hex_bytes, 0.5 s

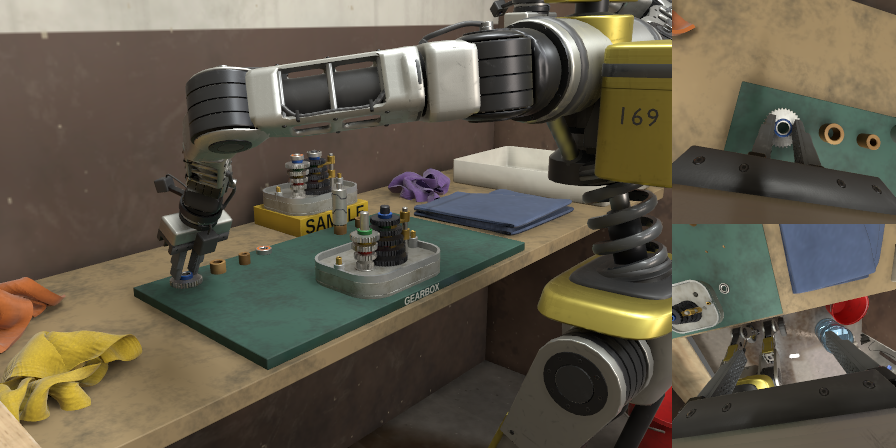R 363 89 1241, 0 100 0, 72 0 70, 110. L -277 383 1048, -35 87 35, 71 0 70, 24. Base. Camera 1228, -1 28 96, 100 3 0

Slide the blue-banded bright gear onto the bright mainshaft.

80080080080080080000079C9E844D848802784FFF800800800
